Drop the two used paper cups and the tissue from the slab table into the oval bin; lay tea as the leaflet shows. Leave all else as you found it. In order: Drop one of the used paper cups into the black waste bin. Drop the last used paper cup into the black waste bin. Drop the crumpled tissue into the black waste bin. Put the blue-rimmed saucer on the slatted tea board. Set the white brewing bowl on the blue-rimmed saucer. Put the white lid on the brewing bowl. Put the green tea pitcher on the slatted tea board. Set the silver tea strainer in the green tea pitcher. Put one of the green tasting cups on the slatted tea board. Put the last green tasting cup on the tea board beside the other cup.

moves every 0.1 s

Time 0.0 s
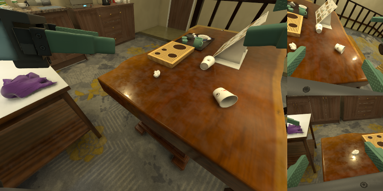C548 R547510294439530574571479567110e634548255 L485521300585526546551483416110e381558273 E504547

hold
E508499
E528496
E558491
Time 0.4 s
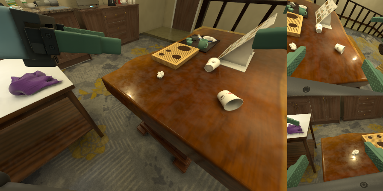C547 R551510291444530578576480562110e636549246 L490521301588526540545483412110e384558280 E507547

E590486
E619481
E639478
E649477
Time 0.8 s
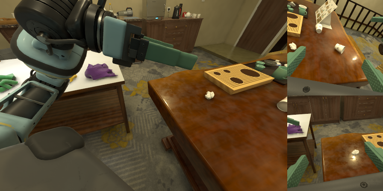C542 R575512259490530595596480517110e627550178 L527523297596526491496483402110e425560332 E537542

E650477
E640478
E621481
E593486
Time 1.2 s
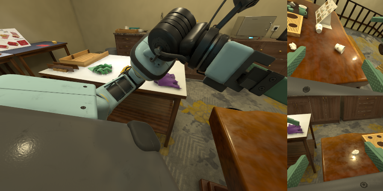C537 R580514212545530584589479459110e577552116 L562525271575526439441483421110e497562357 E571537

E559491
hold
hold
hold
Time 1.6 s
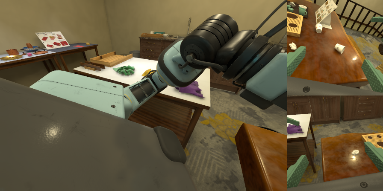C536 R577515201557530577582479447110e560553107 L568526262565526429430483430110e516562357 E580535

hold
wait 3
E494500
E479500
E458500
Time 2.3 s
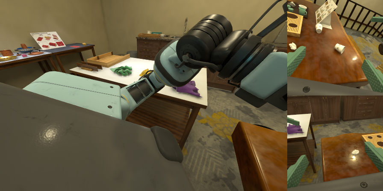C536 R578515205553530579584479451110e566553109 L566526265568526432433483427110e510562357 E577535

E435500
E412500
E390500
E370500
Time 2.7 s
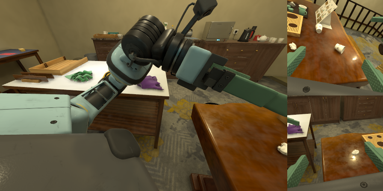C536 R581515235519530594597479487110e606553142 L547526286589526463467483407110e460562350 E554535

E353500
E340500
E329500
E323500
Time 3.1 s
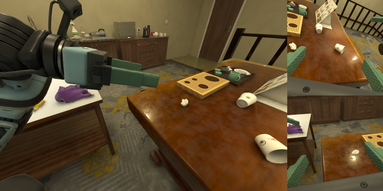C536 R558515284454530584582479553110e637553229 L498525300592526530535483408110e391562292 E514536

E319500
E320500
E325500
E333500
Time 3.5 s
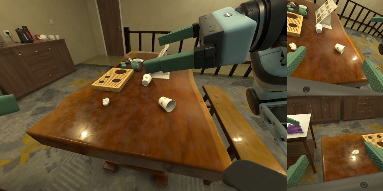C536 R501515306408530526520479596110e596553323 L448525275544526586590483460110e378562193 E469536

E346500
E361500
E379500
E400500
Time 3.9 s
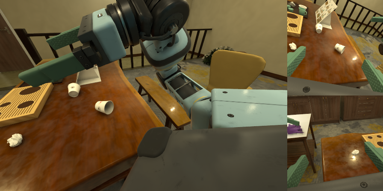C536 R457515291410530469462479590110e525553359 L431525235487526596597483518110e420562128 E434536

E423500
E448500
hold
hold
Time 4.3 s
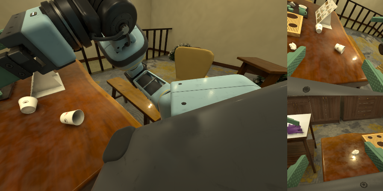C536 R444515279419530450443479580110e495553360 L431525218466526590590483539110e444562111 E421536

hold
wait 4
E502500
E518501
E544503
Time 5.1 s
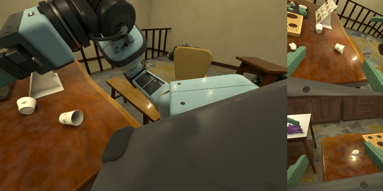C536 R445515279418530450444479580110e496553360 L431525219467526591591483538110e443562112 E422536

E577505
E607508
E631510
E646511
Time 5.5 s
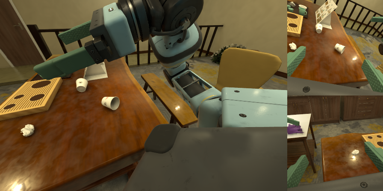C538 R470514299405530487480479596110e550552352 L433525249506526596599483499110e402562146 E445537

E653511
E649511
E636510
E615508
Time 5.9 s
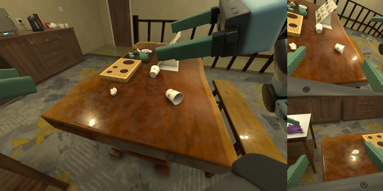C540 R520513304417530547543479588110e616551299 L461524287563526573578483439110e373560225 E482540

E586506
E552503
hold
hold
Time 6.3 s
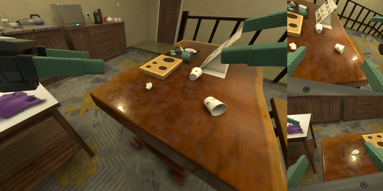C541 R542512296434530569567479572110e632551263 L480523297582526551556483419110e378560263 E500541

hold
hold
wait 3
B503499493
B509496481
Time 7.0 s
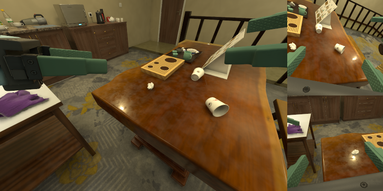C541 R543512296435530570567479571110e633551262 L481523298582526551556483419110e379560265 E500541

B515493467
B521490454
B526488444
B529487436
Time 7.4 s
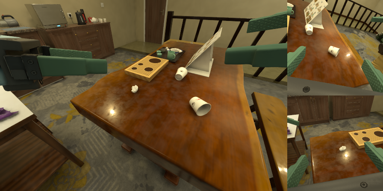C541 R543512296435530570567479571110e632551262 L481523298582526551556483419110e379560264 E500541

B531485430
B532484428
B531485429
B529486434
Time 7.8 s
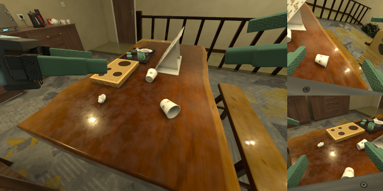C542 R543512296435530570567480571110e632551261 L481523298582527551556483419110e378560264 E500541

B526487441
B522489451
B517492463
B511496476
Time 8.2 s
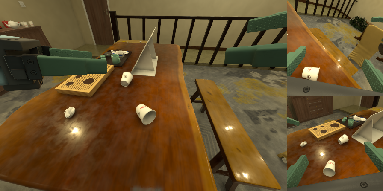C542 R543513296435530570567480571110e632551261 L481523298582527551556483419110e378560264 E500541

B504499489
hold
hold
hold
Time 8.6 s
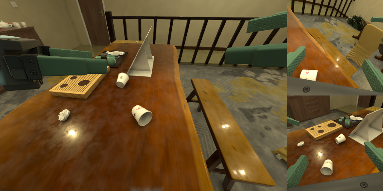C541 R543512296435530570567479571110e632551262 L481523298582526551556483419110e378560264 E500541

hold
hold
hold
R495508503496500499500 L500505508498498503500
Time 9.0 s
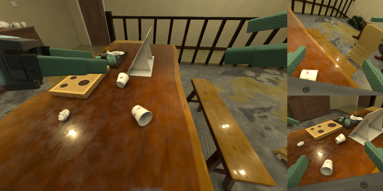C541 R543512296435530570567479571110e632551262 L481523298582526551556483419110e378560264 E500541

R490519507492500498500 L499510518496495506500
R484530512488500497500 L498516528494492509500
R479538514486501496500 L497520534493489511500
R476542515487501496500 L497523539493487511500
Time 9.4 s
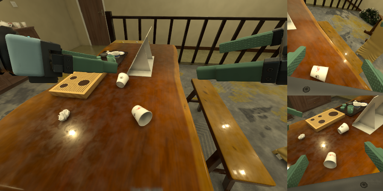C541 R536525300437544564567489573110e627552268 L480530309572541557567484427110e382557269 E500541

R476542515489501497500 L496525542493486510500
R477542516491501497500 L495527544494486509500
R476542515493502497500 L495528546495486508500
R476543514494502498500 L494529547496486507500
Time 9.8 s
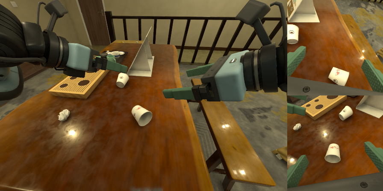C541 R525543307441555558568496573110e619560274 L478541328552555565582489444110e390556276 E500541

R476542514495502498500 L493529546497486506500
R477542514496502498500 L493529545499486505500
R477543513496502498500 L492529546500486504500e514506508
R477542513496502497500 L491530545500488503500e513506507
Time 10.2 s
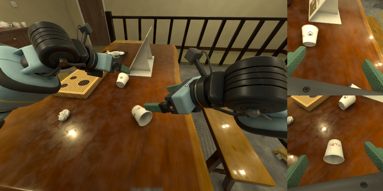C541 R515562314444561556570500571110e610570278 L475554349533561572593494463110e396559280 E500541

R479540512496502497500 L491530544501489502500
R483534509497502497500 L490531544502490502500
R488525506498501498500e489508502 L490530544502491502500
R493513503499501499500 L490530543503492501500
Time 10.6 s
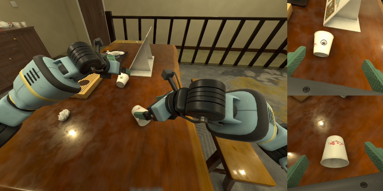C541 R507577318448566554572500569110e603576279 L471568368519561577597498477110e403563283 E500541

L491529541503493501500
L492525534503495501500
L494519524503497500500
L496510513
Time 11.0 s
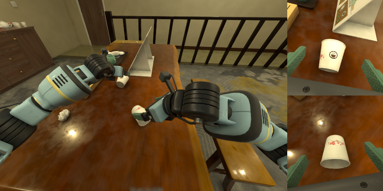C541 R506578318449567554572500569110e602576279 L468578383512558580599500485110e409567285 E500541

hold
L500499500
hold
R500501501 L500501500
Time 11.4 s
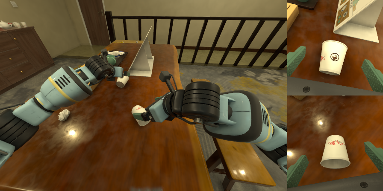C541 R506578318449567554572500569110e602576279 L467579384512558581599500485110e410567285 E500541

R497508502 L500508503
R494517504 L501516506
R491524506 L502524509
R489527507499499500500 L503528511500499500500
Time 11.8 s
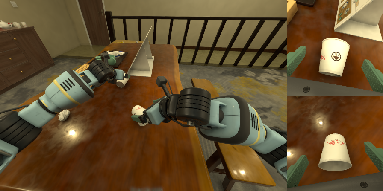C541 R504585320449567554572500569110e601580278 L468585386512557581599500485110e412570285 E500541

R489527507 L503526512
R490523508 L502522513
R491518508 L502517513
R493513507 L502512511
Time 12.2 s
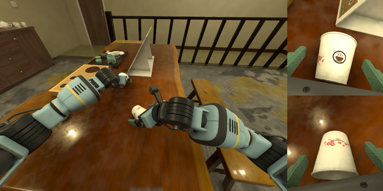C541 R499595323448567553572500570110e597585277 L469596392511558581599500486110e417573286 E500541

R496507504 L501506506
hold
hold
R500499500500500500460 L499500500500500500460
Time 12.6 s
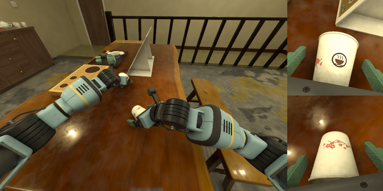C541 R498597324448567553572500570110e597586277 L469597394512557581599500486110e419573286 E500541

R500500500500500500460 L499500500500500500460
R500500500500500500460 L500500500500500500460
R500500500500500500471 L500500500500500500469
hold
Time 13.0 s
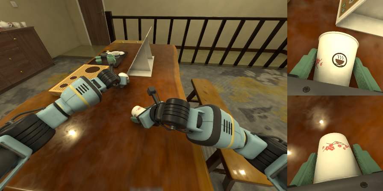C541 R498596324448567553572500570066e596586277 L469597394512557581599500486067e419573286 E500541

L500500500
R501502499500500500493
hold
hold
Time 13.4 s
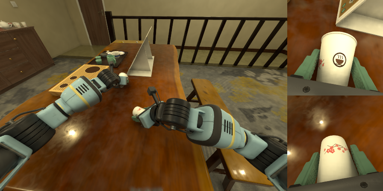C541 R498596324448567553572500570059e597586277 L469597394512557581599500486059e419573286 E500541

R500502500500500500490
hold
hold
R500501500500500500504
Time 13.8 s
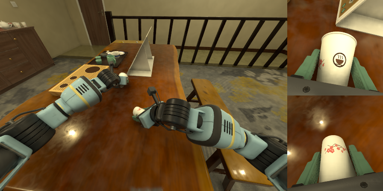C541 R498597324448567553572500570053e597586277 L469597394512557581599500486059e419573286 E500541

hold
R500496500 L500495500
R500484500 L500483500
R502472501 L499472496
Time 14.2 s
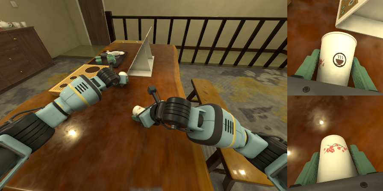C542 R498594324448567553572500570058e596585278 L469594394511557581599500486059e418572286 E500541

R507463502501501501500 L496466487500502500500
R514459504502502502500 L492466476500504500500
R524459508503502502500 L488470464500505500500
R531461510504503502500 L486476456500506500500
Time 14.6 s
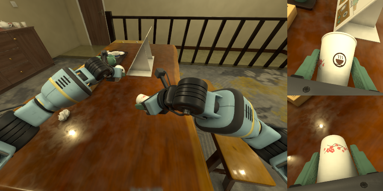C541 R505577326448564556573500568059e600577280 L466579383515557581598500481059e408568284 E500541

R534461510503505503500 L485479452500507500500
R533462509502505502500e522478496 L486479452500506500500e461493478
R533462509502505501500 L486480452499505500500
R534462509502506501500 L486479452499505500500
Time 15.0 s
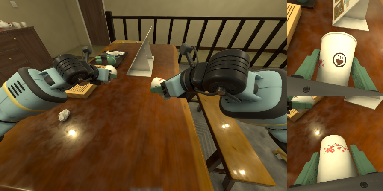C541 R520560330450560563578499563059e609568279 L459570362522557579596500473059e390566274 E500541

R534462509501507501500 L486480452499504500500
R535461508501507500500 L487481455499503500500
R535462507501508500500 L490485464
R535461508501508500500 L493490475499501500500
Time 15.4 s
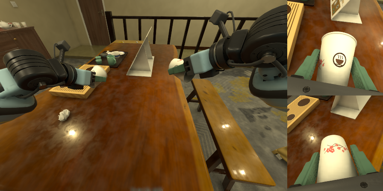C541 R535543334457558569584499554059e615559277 L454562343526557578595500468059e379563265 E500541

R534462508501508499500 L497495489
R531465506501508499500
R525472505500507500500
R517482503500505500500
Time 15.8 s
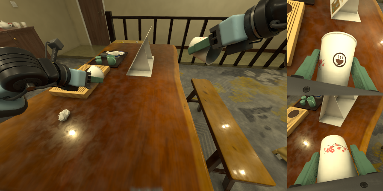C541 R548528336465558574590498544059e618550276 L453560340526558577595500468059e378562263 E500541

R508491501
hold
hold
hold
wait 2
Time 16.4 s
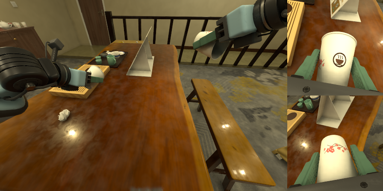C541 R551525337467558574591498542059e619548276 L453560340526558577595500468059e378562263 E500541

B500500503
B500501507
B500502511
B500503515
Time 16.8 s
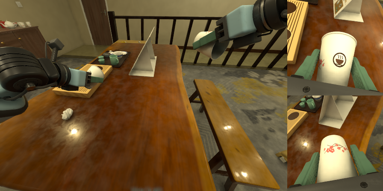C541 R550525337467558574591498542059e619548275 L453560340526558577595500468059e379562264 E500541

B499503519
B499504523
L500500499 B500504527
B500505531
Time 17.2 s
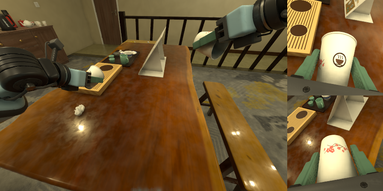C541 R550525337467558574591498542059e620548275 L453560340526558577595500468059e379562265 E500541

B499505535
B499506538
B499507541
B499507545
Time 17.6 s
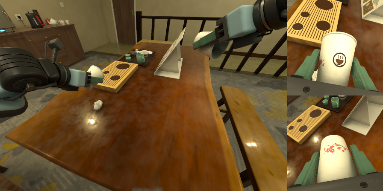C541 R550525337467558574591498542059e620548274 L453560340526558577595500468059e380562265 E500541

B499508549
B499508553
B499509556
B499509558
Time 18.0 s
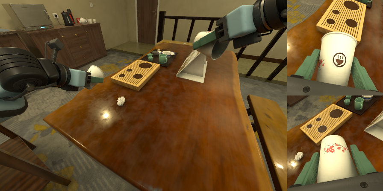C541 R550525337467558574591498542059e621548273 L453560340526558577595500468059e380562266 E500541

B499510561
B498510564
B498511567
B498511569
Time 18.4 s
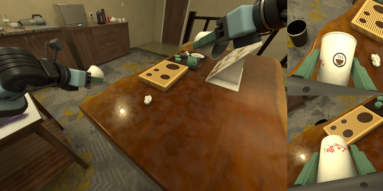C541 R550525337467558574591498542059e621548273 L453560340526558577595500468059e381562267 E500541

B498511572
B498511574
B498512576
B498512577
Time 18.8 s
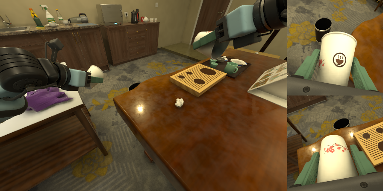C541 R550525337467558574591498542059e622548272 L453560340526558577595500468059e381562267 E500541

B498513579
B498513581
B498513582
B498513583
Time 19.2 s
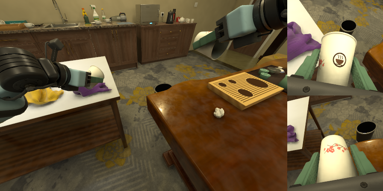C542 R550525337467558574591498542059e622548272 L453560340526558577595500468059e381562267 E500541

B498513584
B498513585
B498513586
B498514586
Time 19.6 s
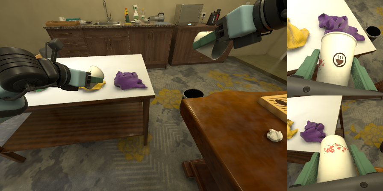C542 R550525337467558574591498542059e622548272 L453560340526558577595500468059e381562267 E500541

B498514586
B497514586
B497513586
B498513586
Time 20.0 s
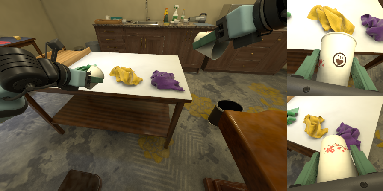C541 R550525337467558574591498542059e622548272 L453560340526558577595500468059e381562267 E500541

B498513586
B498514584
B498514583
B498513581
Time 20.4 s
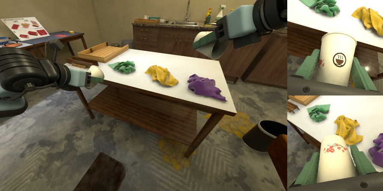C542 R550525337467558574591498542059e622548272 L453560340526558577595500468059e381562267 E500541

B498512581
B498512580
B498512578
B498512576
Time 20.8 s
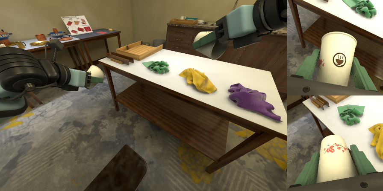C542 R550525337467558574591498542059e622548272 L453560340526558577595500468059e381562267 E500541

B498512574
B498512572
B498511569
B498510567
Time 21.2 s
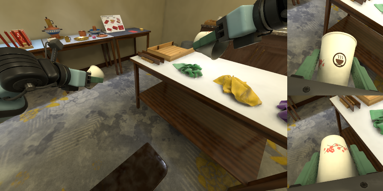C542 R550525337467558574591498542059e621548273 L453560340526558577595500468059e381562266 E500541

B499510565
B499510562
B499510558
B499509555
